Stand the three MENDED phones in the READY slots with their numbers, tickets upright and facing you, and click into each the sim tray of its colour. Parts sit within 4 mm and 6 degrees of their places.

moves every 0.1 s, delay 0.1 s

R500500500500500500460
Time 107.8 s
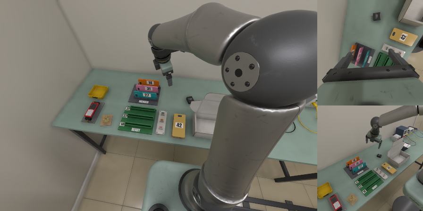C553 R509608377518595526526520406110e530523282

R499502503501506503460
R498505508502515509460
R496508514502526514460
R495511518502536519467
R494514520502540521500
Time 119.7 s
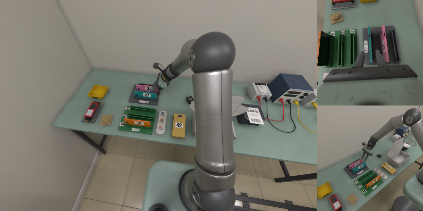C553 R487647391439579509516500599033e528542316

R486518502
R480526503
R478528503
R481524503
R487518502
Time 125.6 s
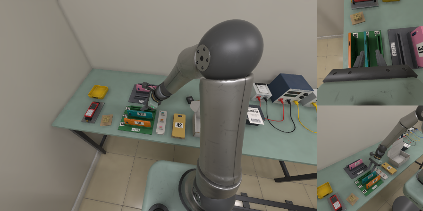C553 R476648361439579510516500599033e527532302

R513499546
R513499545500500501500
R514500545
R514500545501500501500
R512499542
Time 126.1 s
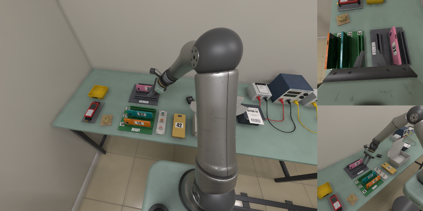C553 R484648386438578509516501599033e528542316

R511499539
R509499533500500501500
R508500525
R506500517
R503500510
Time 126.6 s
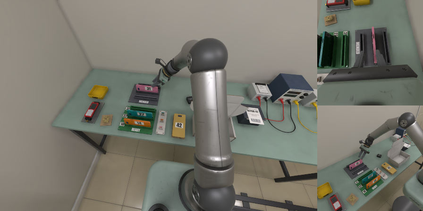C553 R490648404437577510516501599033e530551325

hold
R500499501
hold
hold
R493508501
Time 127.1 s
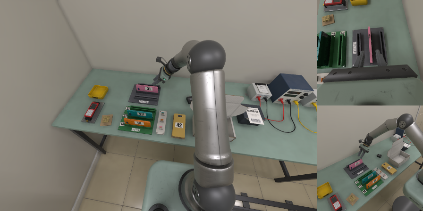C553 R490647406437577510516500599033e530551325

R485517502
R479525503
R478527504
R480524503
R485517502e490511506
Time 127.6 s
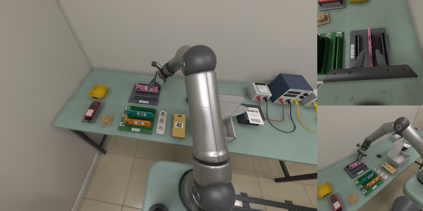C553 R481659407437577510516501599033e525559331

R492510501
R496505501
hold
hold
R500500500500500500467
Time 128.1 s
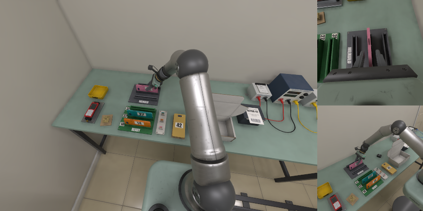C553 R478663408437577510516500599033e523561332

hold
hold
hold
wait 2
R500495500
R500488500
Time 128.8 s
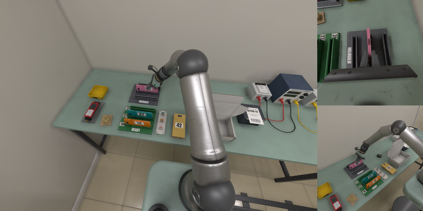C553 R478662408437577510516500599008e523561332

R500480500
R500476497
R498478484
R495483469
R493490457
